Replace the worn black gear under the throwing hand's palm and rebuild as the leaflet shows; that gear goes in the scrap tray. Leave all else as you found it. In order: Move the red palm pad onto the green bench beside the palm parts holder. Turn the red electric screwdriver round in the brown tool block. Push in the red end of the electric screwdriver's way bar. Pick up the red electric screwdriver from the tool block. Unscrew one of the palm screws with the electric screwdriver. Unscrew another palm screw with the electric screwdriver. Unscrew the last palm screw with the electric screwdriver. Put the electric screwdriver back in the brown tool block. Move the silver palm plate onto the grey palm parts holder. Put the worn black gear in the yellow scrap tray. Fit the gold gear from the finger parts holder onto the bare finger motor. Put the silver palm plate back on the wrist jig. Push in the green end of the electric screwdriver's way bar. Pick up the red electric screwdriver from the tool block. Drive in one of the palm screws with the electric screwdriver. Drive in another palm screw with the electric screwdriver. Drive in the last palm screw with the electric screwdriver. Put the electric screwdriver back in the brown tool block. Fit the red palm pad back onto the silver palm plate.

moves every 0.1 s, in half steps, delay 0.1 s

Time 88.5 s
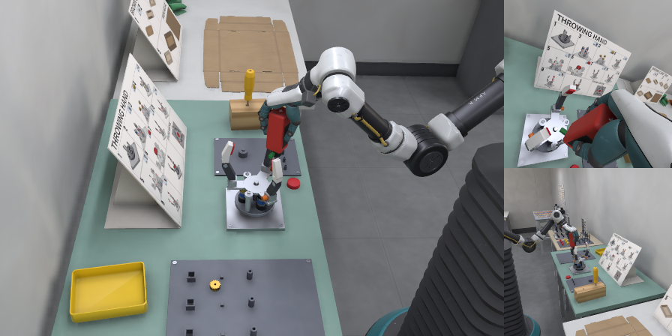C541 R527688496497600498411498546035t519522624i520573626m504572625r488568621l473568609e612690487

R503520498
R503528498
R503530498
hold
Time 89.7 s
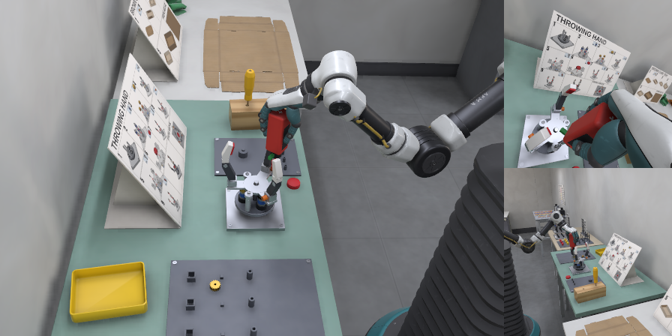C541 R527689496495600498411497546035t519522624i520573626m504572625r488568621l473568609e612692488

hold
hold
hold
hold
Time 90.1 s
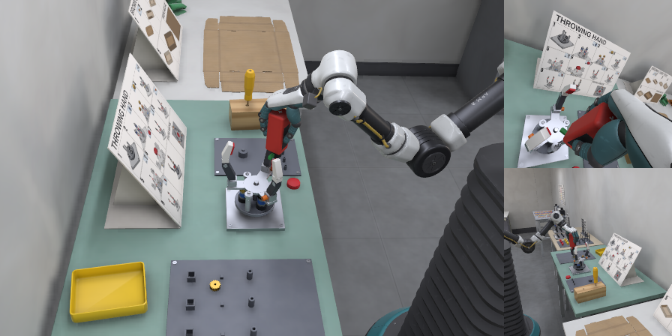C541 R527689496495600498411497546035t519522624i520573626m504572625r488568621l473568609e612692488

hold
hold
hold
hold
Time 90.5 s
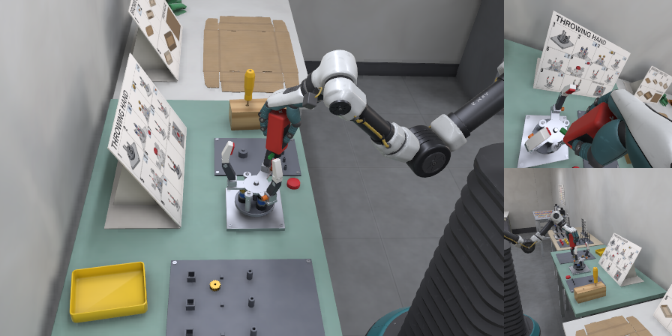C541 R527689496495600498411497546035t520522624i520573626m504572625r488568621l473568609e612691488

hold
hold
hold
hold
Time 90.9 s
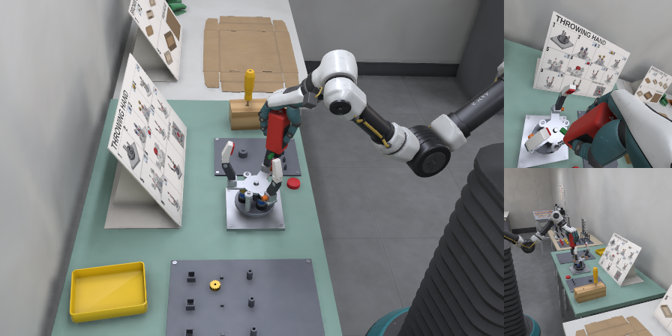C541 R527688496495600498411496546035t520522624i520573626m504572625r488568621l473568609e612691488

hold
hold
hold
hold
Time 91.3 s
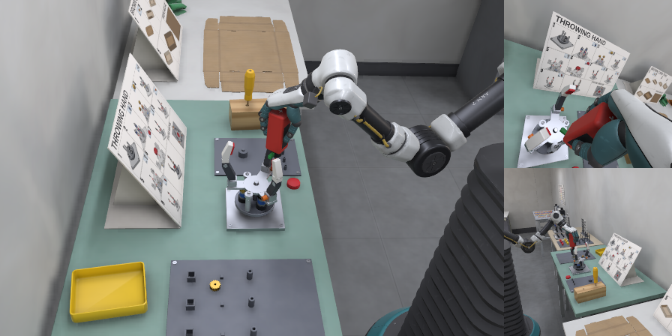C541 R527688496495600498411496546035t520522624i520573626m504572625r488568621l473568609e612691488

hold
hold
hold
R500510497
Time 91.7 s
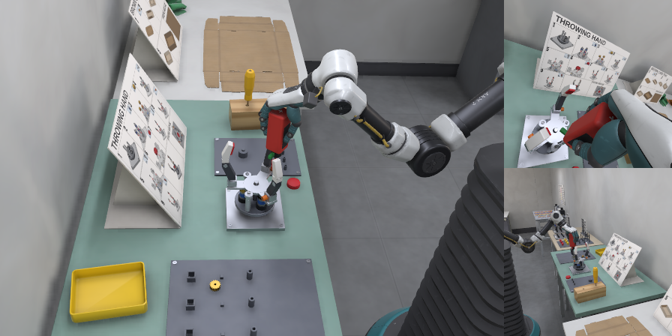C541 R527688496495600498411496546035t520522624i520573626m504572625r488568621l473568609e612691488

R500486497
R500476497
R498470497
R483474500
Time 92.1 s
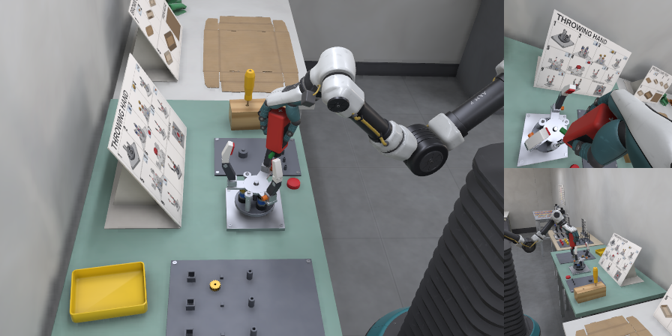C541 R526687496497600498411499546035t519522624i520573626m504572625r488568621l473568609e610689487

R462482506
R440492519
R430498533
R439500539
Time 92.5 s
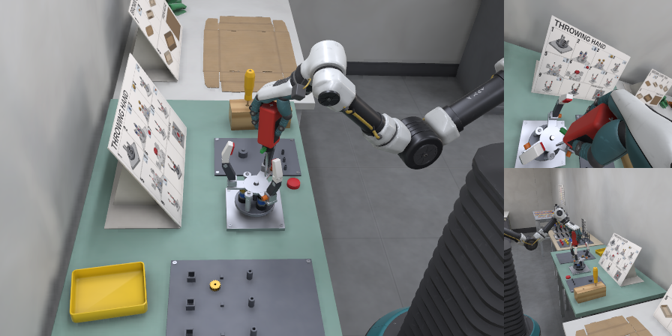C541 R520685497497600498411499546035t519522624i520573626m504572625r488568621l473568609e606685489

R459498535
R483496520
hold
hold
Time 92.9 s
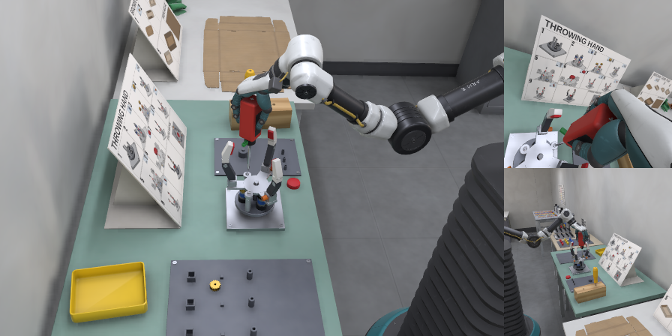C541 R510686504498600498411499546035t519522624i520573626m504572625r488568621l473568609e602680495

hold
hold
hold
hold
Rt501540484i500475492r500495499
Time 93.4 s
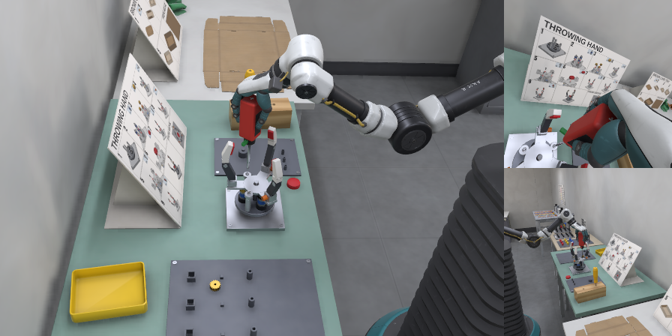C541 R511686504497600498411498546035t519522624i520573626m504572625r488568621l473568609e602680495

R503496498
hold
hold
hold
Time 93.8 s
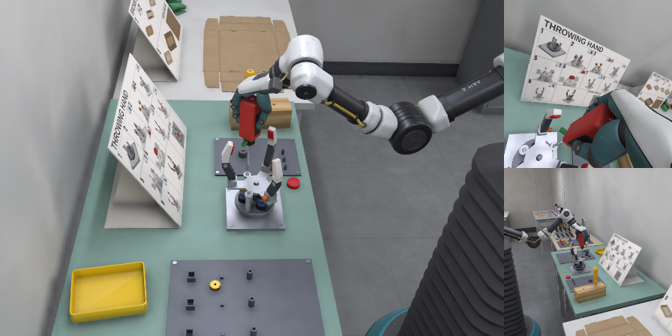C541 R511686504497600498411498546035t519522624i521573626m504572625r487568622l473568609e602680495

R503496498
R503500498500498500500
R503502498
R504502499
R504502499
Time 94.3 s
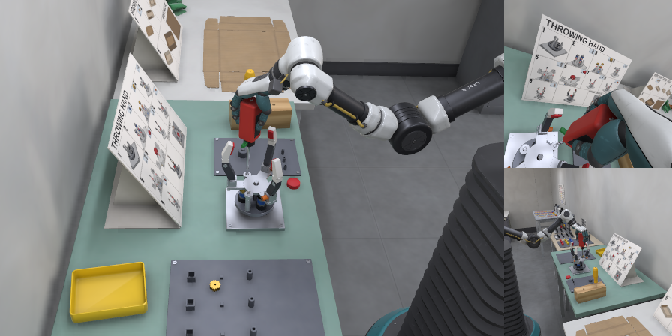C541 R511687504497600498411499545035t519522624i521573626m504572625r487568622l473568609e602681495

R504506499
R503508498r501494498
R503512498
R503518498
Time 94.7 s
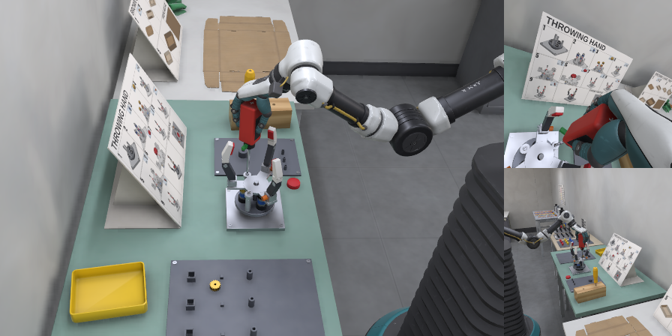C541 R511689504497600498411498545035t519522624i521573626m504572625r487568621l473568609e603682495

R503526498
R503528498
hold
hold
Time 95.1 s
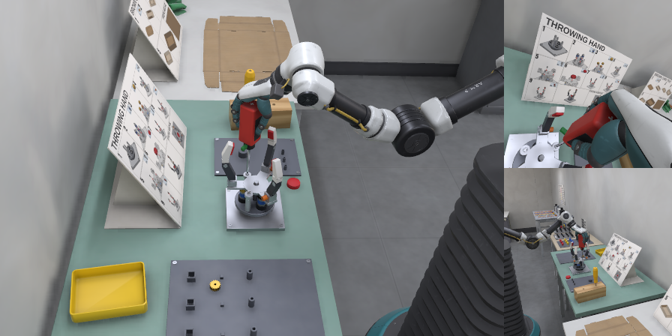C541 R511689504495600498411497545035t521522624i521573626m504571625r487567621l473568609e603682496

hold
hold
hold
hold
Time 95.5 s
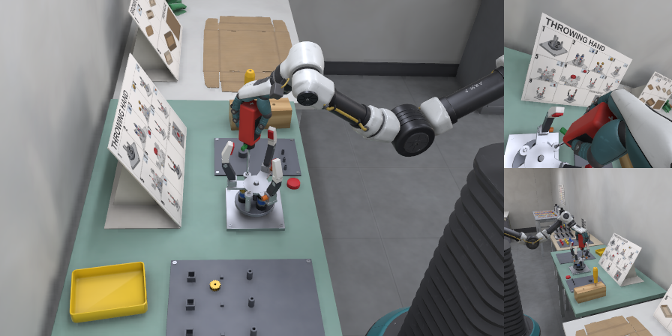C541 R511689504495600498411497545035t521522624i521573626m504571625r487567621l473568609e603682496

hold
hold
hold
hold
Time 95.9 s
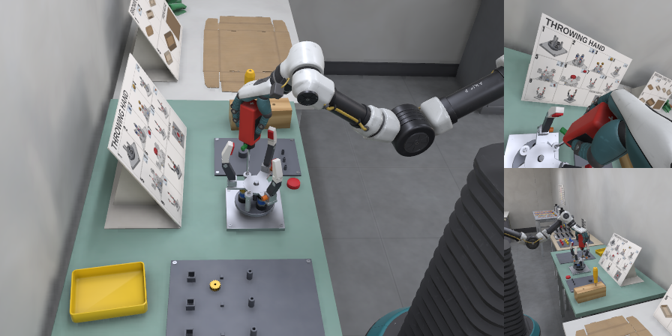C541 R511689504495600498411497545035t521522624i521573626m504571625r487567621l473568609e603682496

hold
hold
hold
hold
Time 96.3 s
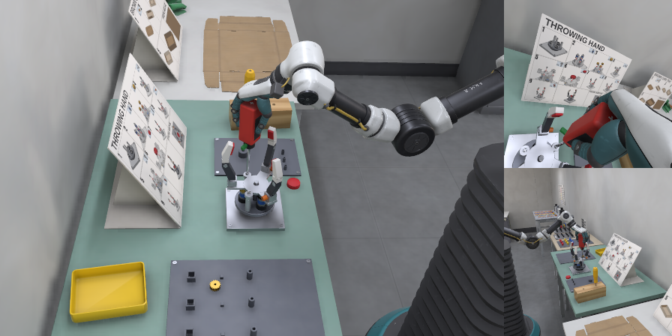C541 R511689504495600498411497545035t521522624i521573626m504571625r487567621l473568609e603682496

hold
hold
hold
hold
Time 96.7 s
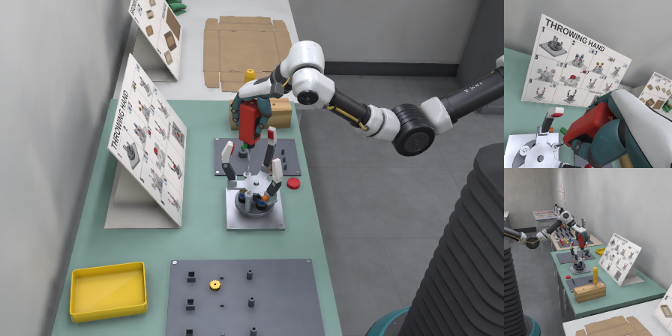C541 R511689504495600498411497545035t521522624i521573626m504571625r487567621l473568609e603682496

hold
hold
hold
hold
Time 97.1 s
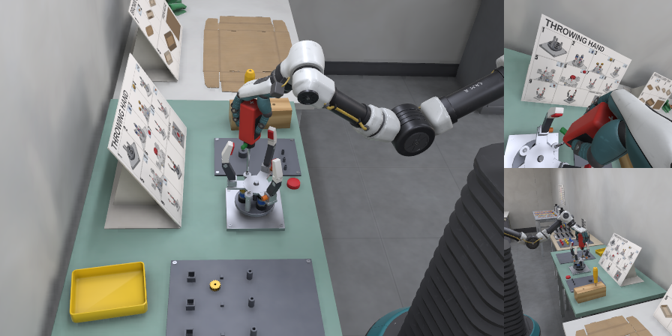C541 R511688504495600498411497545035t521522624i521573626m504571625r487567621l473568609e603682496

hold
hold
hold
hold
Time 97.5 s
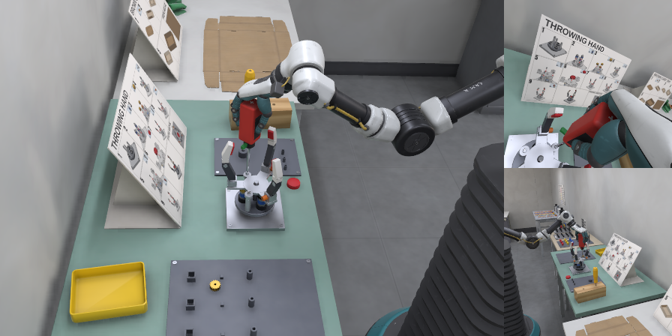C541 R511688504495600498411497545035t521522624i521573626m504571625r487567621l473568609e603682496

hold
R503530498
R503508498
R502486499
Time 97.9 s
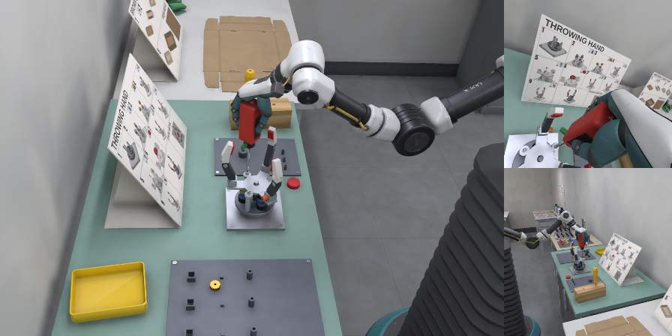C541 R511688504495600498411497545035t521522624i521573626m504571625r487567621l473568609e603682496

R500474497
R498468501
R491472519501502502500
R477484544501506502500
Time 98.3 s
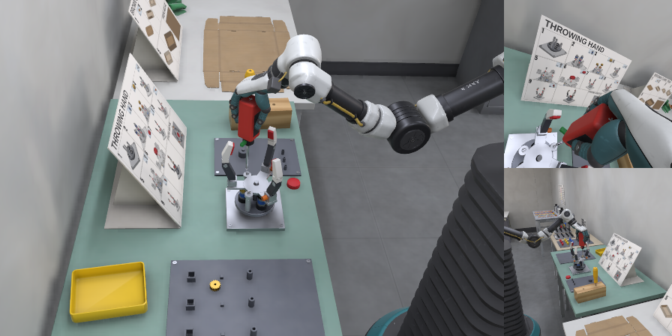C541 R509685505497600498411499545035t520522624i521573626m504571625r487567621l473568609e601679496

R460494574501508502500
R454498596501510502500
R475500608500512500500
R505500612500512500500
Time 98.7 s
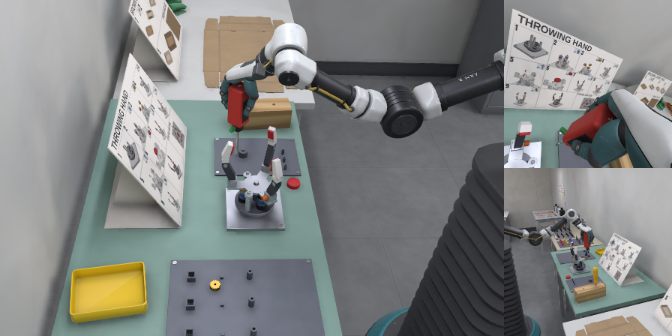C541 R502685519497600499413498550035t520522624i521573626m504571625r487567621l473568609e597674503

R533500612501512502500
R547500612501512502500
R553502610501512502500
R553502610500512500500
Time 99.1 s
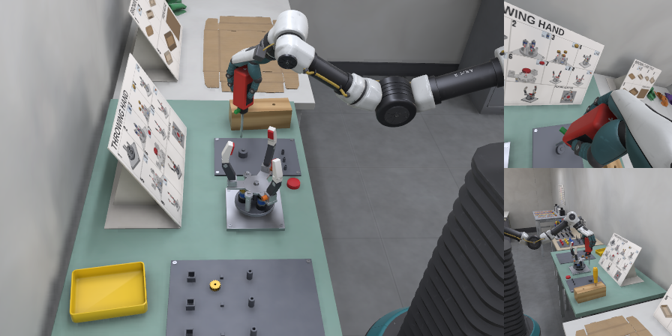C541 R509687543497600499418498557035t520522624i521573626m504571625r487567621l473568609e600678521

R552502608500512500500
R553502610502512499500
R553502610502510499500
R553502610500510500500
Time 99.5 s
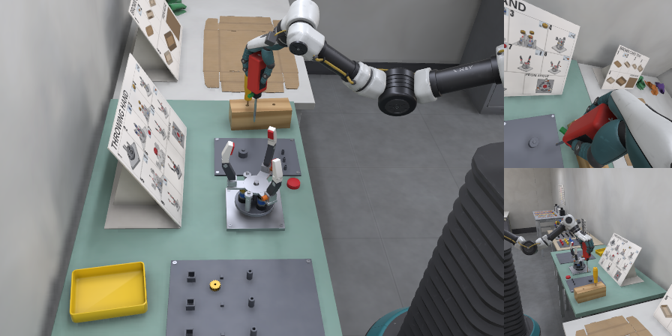C541 R518688564497600499422498563035t520522624i521573626m504571625r487567621l473568609e608681538

R553502610500512500500
R552502608500512500500
R551502607500512500500
R548502599500510500500
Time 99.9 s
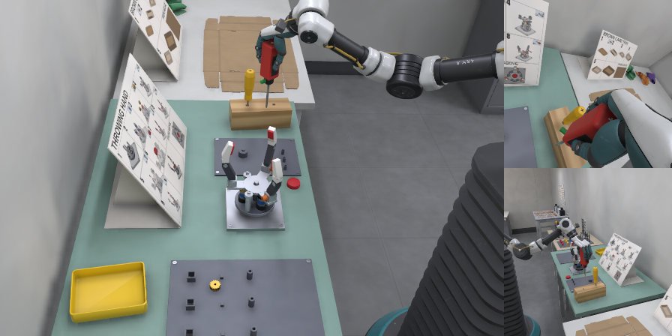C541 R527690585497600499427498569035t520522624i521573626m504571625r487567621l473568609e618679556

R537514572500508500500
R523524538
R510520510
hold
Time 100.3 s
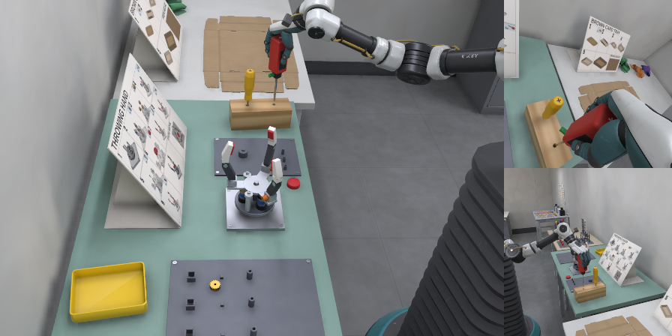C541 R532694595497600499430499571035t520522624i521573626m504571625r487567621l473568609e625677564

hold
hold
hold
hold
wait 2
